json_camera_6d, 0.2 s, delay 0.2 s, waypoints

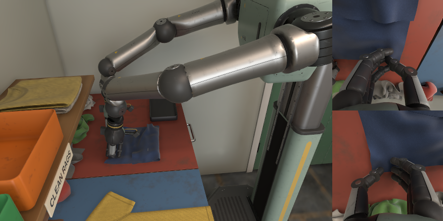R -235 90 1147, 3 86 50, 2 50 -86, 15, tips 0 -17 145, 23 15 146, 0 16 147, -23 15 146. L -215 177 1001, -16 82 55, 0 56 -83, 0, tips 0 2 144, 23 3 143, 0 -9 149, -23 5 143. Base. Camera 1511, -3 -84 -54
{"right": {"position": [-0.235, 0.090, 1.147], "rotation": [0.999, -0.032, 0.005, 0.021, 0.503, -0.864], "gripper": 0.015, "thumb": [0.000, -0.017, 0.145], "index": [0.023, 0.015, 0.146], "middle": [0.000, 0.016, 0.147], "ring": [-0.023, 0.015, 0.146]}, "left": {"position": [-0.215, 0.177, 1.001], "rotation": [0.987, 0.134, 0.086, -0.004, 0.561, -0.828], "gripper": 0.000, "thumb": [0.000, 0.002, 0.144], "index": [0.023, 0.003, 0.143], "middle": [0.000, -0.009, 0.149], "ring": [-0.023, 0.005, 0.143]}, "base": [0.000, 0.000, 0.000]}

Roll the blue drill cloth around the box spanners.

{"right": {"position": [-0.235, 0.092, 1.149], "rotation": [0.999, -0.032, 0.004, 0.020, 0.500, -0.866], "gripper": 0.019, "thumb": [0.000, -0.021, 0.146], "index": [0.023, 0.015, 0.146], "middle": [0.000, 0.016, 0.146], "ring": [-0.023, 0.015, 0.146]}, "left": {"position": [-0.216, 0.176, 1.000], "rotation": [0.988, 0.130, 0.082, -0.005, 0.558, -0.830], "gripper": 0.000, "thumb": [0.000, 0.006, 0.145], "index": [0.023, -0.004, 0.147], "middle": [0.000, -0.005, 0.147], "ring": [-0.023, -0.004, 0.147]}, "base": [0.000, 0.000, 0.000]}
